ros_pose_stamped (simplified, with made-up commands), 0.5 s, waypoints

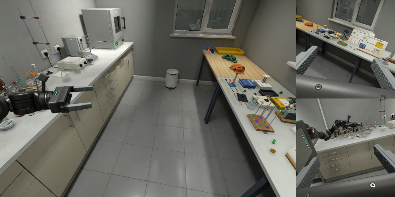R 350 -257 544, 11 99 -7, 99 -11 4, 110. L 511 318 454, 44 -89 -7, -90 -44 0, 110. Base. Head 10 36. Camera 137 16 753, 79 15 -59, 18 -98 0
right_pose: {position: {x: 0.3496, y: -0.2567, z: 0.5436}, orientation: {x: -0.535, y: -0.499, z: -0.517, w: 0.445}}
right_gripper: {position: 0.1100}
left_pose: {position: {x: 0.5109, y: 0.3180, z: 0.4541}, orientation: {x: 0.622, y: -0.385, z: 0.578, w: 0.361}}
left_gripper: {position: 0.1100}
base: {forward: 0.0000, left: 0.0000, turn_left: 0.000}
head: {pan: 0.181, tilt: 0.632}

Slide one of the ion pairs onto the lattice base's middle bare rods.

right_pose: {position: {x: 0.3488, y: -0.2566, z: 0.5439}, orientation: {x: -0.534, y: -0.499, z: -0.517, w: 0.445}}
left_pose: {position: {x: 0.5100, y: 0.3182, z: 0.4544}, orientation: {x: 0.622, y: -0.385, z: 0.579, w: 0.361}}
base: {forward: 0.1269, left: -0.0066, turn_left: -0.103}
